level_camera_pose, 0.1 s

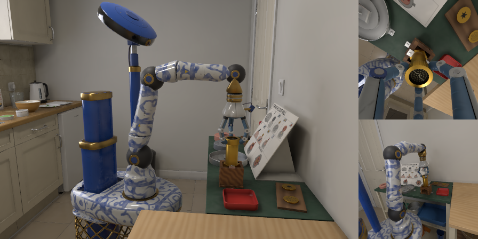R 208 289 1037, 0 100 0, -2 0 -100, 50, tips 0 -31 146, 29 16 146, -30 19 146. Base. Camera 468, 0 20 98, 100 0 0
R552572509500600500498500400050t500500500i500500500m500500500 B500500500

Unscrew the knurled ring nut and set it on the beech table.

R552572509499600500547500412036t500530485i462480477m537478478
